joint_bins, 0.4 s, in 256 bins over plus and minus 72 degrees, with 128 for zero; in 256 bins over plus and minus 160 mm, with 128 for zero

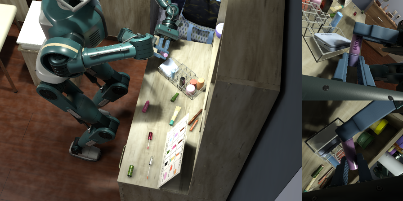R joints 97 -17 -127 109 -143 96 2, 406 79 100, 89 1 -46, 30 76 58, 19. L joints 48 60 -79 99 -33 49 -74, 386 122 64, -7 -94 -33, -90 -9 44, 19. Torso joints 339. Base. Camera 556 -1139 1722, -9 51 -86, 98 18 1

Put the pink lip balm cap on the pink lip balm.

128 128 128 128 129 128 128 78 128 128 128 128 128 128 128 1 128 128 128 128
